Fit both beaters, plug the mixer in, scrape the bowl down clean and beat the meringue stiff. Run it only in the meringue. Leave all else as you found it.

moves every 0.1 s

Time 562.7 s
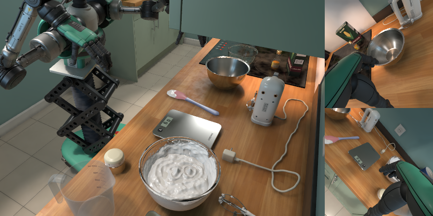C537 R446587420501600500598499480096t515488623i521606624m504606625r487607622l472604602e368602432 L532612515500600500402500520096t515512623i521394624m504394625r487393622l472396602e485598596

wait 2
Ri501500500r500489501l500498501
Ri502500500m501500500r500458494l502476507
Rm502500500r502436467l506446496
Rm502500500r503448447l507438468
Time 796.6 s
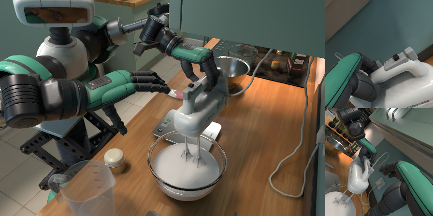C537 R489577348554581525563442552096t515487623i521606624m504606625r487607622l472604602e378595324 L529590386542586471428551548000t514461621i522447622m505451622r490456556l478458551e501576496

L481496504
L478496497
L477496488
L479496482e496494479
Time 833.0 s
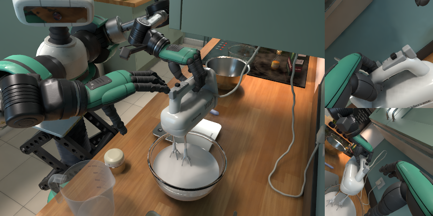C537 R489577348554581525563442552096t515487623i521606624m504606625r487607622l472604602e378595324 L521590385546585474431553550000t514460621i522448621m506452622r490456556l478458551e499572494

L484496478
L489496477e494496475
L496496480i497513494m498513492e494496479
L504496484e496499485
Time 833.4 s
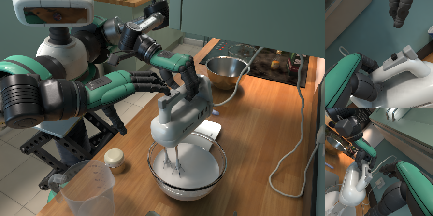C537 R489577348554581525563442552096t515487623i521606624m504606625r487607622l472604602e378595324 L517590375546585474431552550000t514459621i523448621m506452622r490456556l478458551e497571484

L511496491e499502492
L514497497e501503499
L509497501i497515493m499512492e501502500
L502497502e500499502
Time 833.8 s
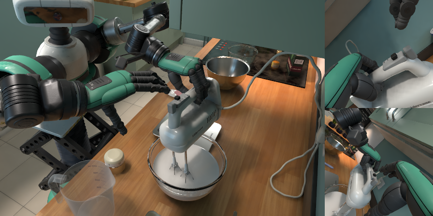C537 R489577348554581525563442552096t515487623i521606624m504606625r487607622l472604602e378595324 L522590372546585474431552550000t514459621i522447622m506452622r490456556l478458551e497572482

L498496501i497516492
Li499520489m500510494
Li499519490m500509495
Li496512494m500510494
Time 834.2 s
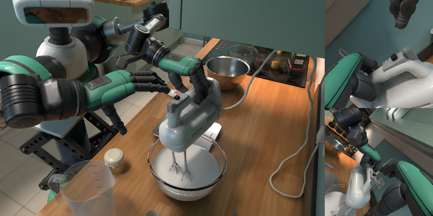C537 R489577348554580525563442552096t515487623i521606624m504606625r487607622l472604602e378595324 L522590372546585474431553550000t513460621i523449621m506452622r490456556l478458551e497571482

Lm499512492
L501496503i498515493m498514491
L509496508500500500500i499519490m499512492
L516497514m499511493
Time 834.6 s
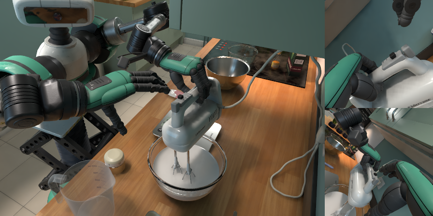C537 R489577348554581525563442552096t515487623i521606624m504606625r487607622l472604602e378595324 L524590373546585474431553550000t513459621i522448622m505452622r490456556l478458551e497572483

L517497520500500500500i498516492m500510494
L513497524i497513493m499511493
L506496524
L498496522i497513494
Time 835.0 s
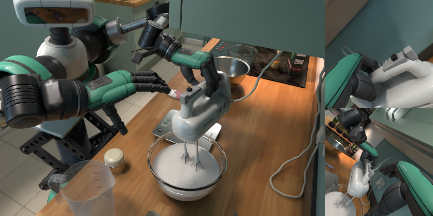C537 R489577348554581525563442552096t515487623i521606624m504606625r487607622l472604602e378595324 L530590382547585475431553550000t513460621i525450621m506451622r490456556l478458551e500574492

L491496517t505466481i496507497m498513491e500497515
L485496511i496505498m498515490e498493510
L480496503i496509496
L478496495i496513494m498513492
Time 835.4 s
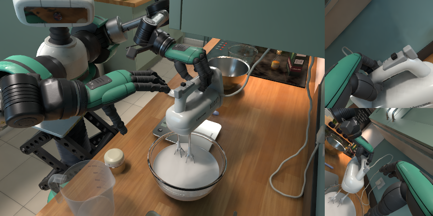C537 R489577348554580525563442552096t515487623i521606624m504606625r487607622l472604602e378595324 L525590387547585475432553550000t514459621i524447622m506451622r490456556l478458551e500572497

L477497486
L480496481
L485496478t505468481i496514493
L491497478
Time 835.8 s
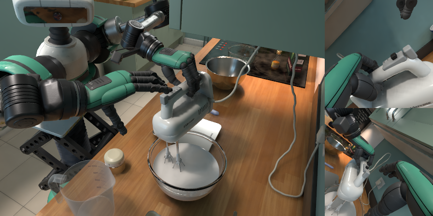C537 R489577348554581525563442552096t515487623i521606624m504606625r487607622l472604602e378595324 L517590379547585475432553551000t514459621i522447622m507451622r490456556l478458551e498571488

L498496480i497517492
L505496485t502469482i500520489m498514490e496499486
L511496492e498499494
L516497500t503468482i497514493e501501502
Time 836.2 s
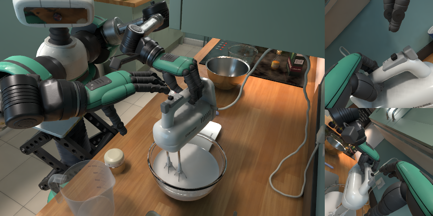C537 R489577348554581525563442552096t515487623i521606624m504606625r487607622l472604602e378595324 L519590372546585475431552551000t513460621i523450620m506452621r490456556l478458551e497571481

L519496508t504467482i497510496m498514490
L519497515
L517495521i497509496m498515489
L512496524i498515492
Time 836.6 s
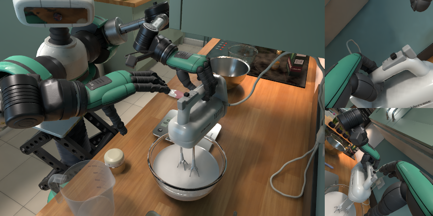C537 R489577348554581525563442552096t515487623i521606624m504606625r487607622l472604602e378595324 L528590377547585475431553550000t514459621i521447622m506452621r490456556l478458551e499573487

L506496524
L499497522i497512495e502499522
L491496517e500497516
L485496511e499496509
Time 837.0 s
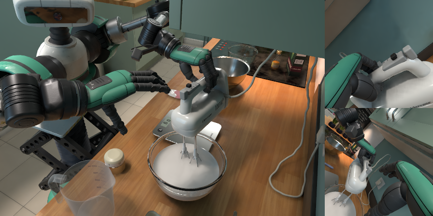C537 R489577348554581525563442552096t515487623i521606624m504606625r487607622l472604602e378595324 L529590386547585475432553550000t514460621i523448622m506452621r490456556l478458551e500573496

L480496502t504468483i497514493m498515488e498495500
L478495494e497493493
L477497487
L480497482
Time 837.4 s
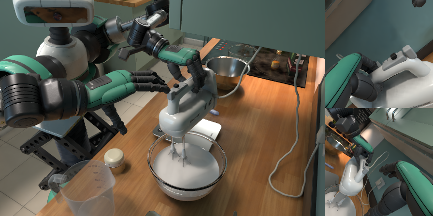C537 R489577348554581525563442552096t515487623i521606624m504606625r487607622l472604602e378595324 L521590384547585475432553550000t514460621i522448622m506452621r490456556l478458551e499571493

L484497478
L490496477m498516488
L498496480
L505497485
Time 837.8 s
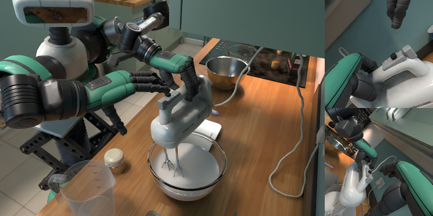C537 R489577348554581525563442552096t515487623i521606624m504606625r487607622l472604602e378595324 L517590374547585475431552550000t514460621i522448622m506452621r490456556l478458551e497571483

L512497492e498499494
L517496500
L519495508m498517487
L519496515
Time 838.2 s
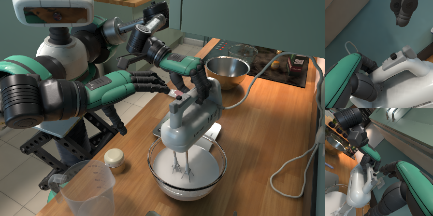C537 R489577348554581525563442552096t515487623i521606624m504606625r487607622l472604602e378595324 L524590373546585475431552550000t514460621i522448622m506453621r490456556l478458551e497571483

L517496521
L512496524
L505496524
L498496522e502499522
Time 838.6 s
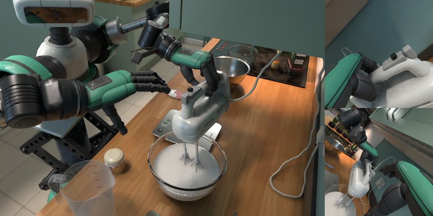C537 R489577348554581525563442552096t515487623i521606624m504606625r487607622l472604602e378595324 L530590382547585475432553550000t514460621i522448622m506453621r490456556l478458551e500573492

L491497517i498513494m498517486e500497515
L485496511e499496509
L481497503e498495500
L478495495t505469484i498512495
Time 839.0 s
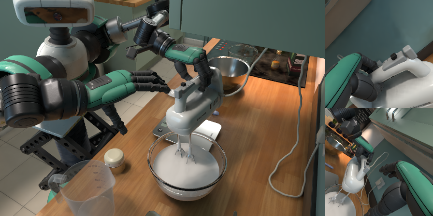C537 R489577348554580525563442552096t515487623i521606624m504606625r487607622l472604602e378595324 L526590387547585475431553550000t514460621i523448622m506453621r490456556l478458551e500572496

L477497487i498511495m498518485
L480496481
L485496478i497510496
L490497477
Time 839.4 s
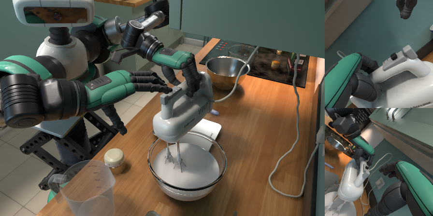C537 R489577348554581525563442552096t515487623i521606624m504606625r487607622l472604602e378595324 L517590379547585475431552551000t514460621i524448622m506453620r490456556l478458551e498571488

L498497480e495499479
L505497485i497512494e496499485
L512496492e498499494
L516496500
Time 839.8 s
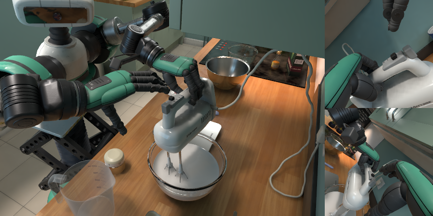C537 R489577348554581525563442552096t515487623i521606624m504606625r487607622l472604602e378595324 L520590372546585475431552550000t514460621i523448622m506453620r490457556l478458551e496571481

L519496508
L519496515i497510495m498518484
L517496521
L512496524
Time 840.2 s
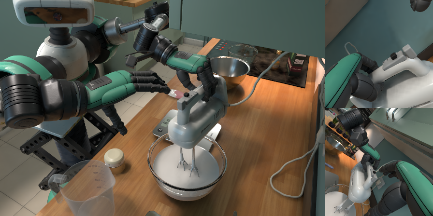C537 R489577348554581525563442552096t515487623i521606624m504606625r487607622l472604602e378595324 L528591377547585475431552550000t514460621i522448622m506453620r490457555l478458551e499573487

L506496525i498512494m498519484e503499523
L498496522
L491496517
L485496511i498510496
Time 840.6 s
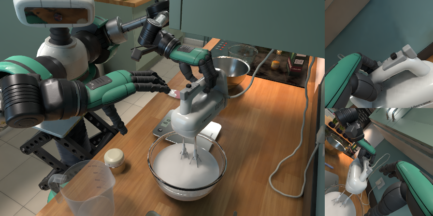C537 R489577348554581525563442552096t515487623i521606624m504606625r487607622l472604602e379595324 L529591386547585475432553550000t514460621i523448621m506453620r490456555l478458551e500573496

L480496503
L478496495
L477496486i497509496m498519483
L480497481e495493479
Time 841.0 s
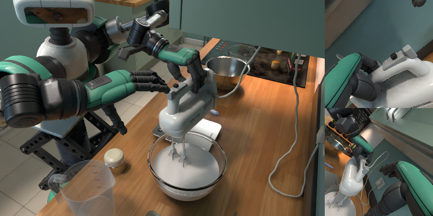C537 R489577348554581525563442552096t515487623i521606624m504606625r487607622l472604602e379595324 L521590384547585475432553550000t514460621i524448622m506453620r490456555l478458551e499572493

L485497478e494494476
L491496478e495498477
L498496480i497511495e496501480
L505496485e496499485
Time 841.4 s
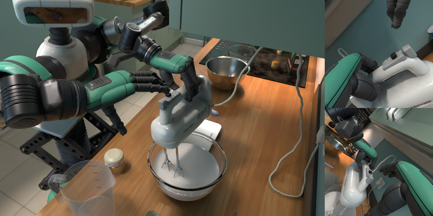C537 R489577348554581525563442552096t515487623i521606624m504606625r487607622l472604602e378595324 L517590374547585475431552551000t515460621i523448622m506453620r490457555l478458551e497570483

L512497492
L516496500
L519496508
L519496515
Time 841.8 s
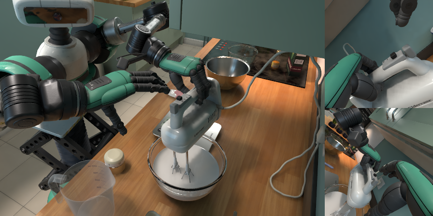C537 R489577348554581525563442552096t515487623i521606624m504606625r487607622l472604602e378595324 L524590373546585475431552551000t515460621i522448622m506453620r490457555l478458551e497572483

L517496521
L512496524e505502522
L505496524e503499524
L498496522e502499522
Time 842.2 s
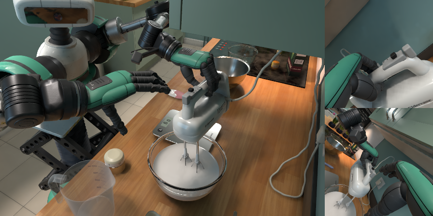C537 R489577348554581525563442552096t515487623i521606624m504606625r487607622l472604602e379595324 L530590382547585475431553550000t515460621i522447622m506453620r490457555l478458551e500573492

L491496517e501499516
L488496512e499496510
L491497506
hold
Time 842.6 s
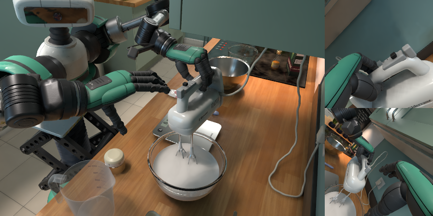C537 R489577348554581525563442552096t515487623i521606624m504606625r487607622l472604602e378595324 L527590387547585475432553550000t515460621i522448622m506453620r490456555l478458551e500572497

hold
hold
hold
hold
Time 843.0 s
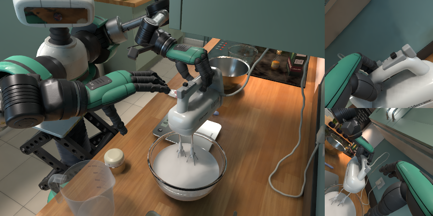C537 R489577348554581525563442552096t515487623i521606624m504606625r487607622l472604602e378595324 L527591387547585475431552550000t515460621i522447622m506453620r490456555l478458551e500572497

hold
L490496498
L481496495499499500500
L477496488
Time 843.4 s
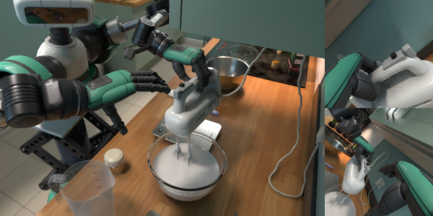C537 R489577348554581525563442552096t515487623i521606624m504606625r487607622l472604602e379595324 L524591386547585475431553550000t515460621i522447622m506453620r490456555l478458551e499571495

L479496483
L483497479499500500500
L489497477
L497497480
